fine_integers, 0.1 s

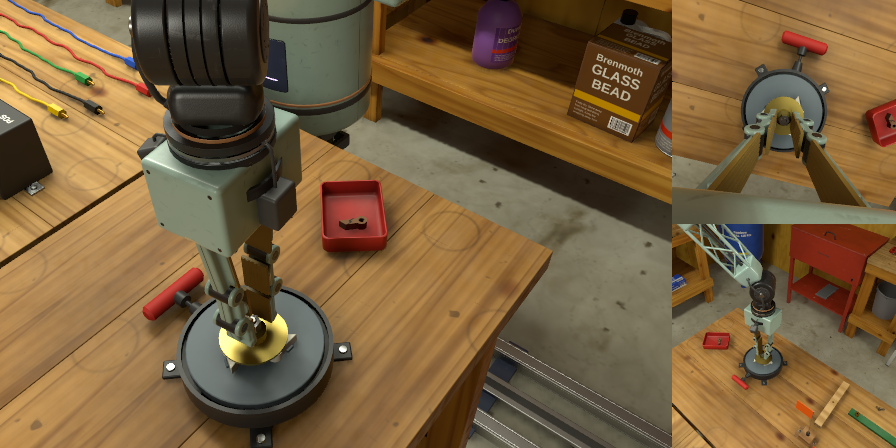R 683 508 94, 0 0 -100, -99 -15 0, 26. Camera 963 853 660, -55 -45 -70, -62 78 -1
68300,50778,9413,-23790,20510,-19,2610

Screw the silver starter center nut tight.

68307,50778,9432,-26989,16066,-18,2614
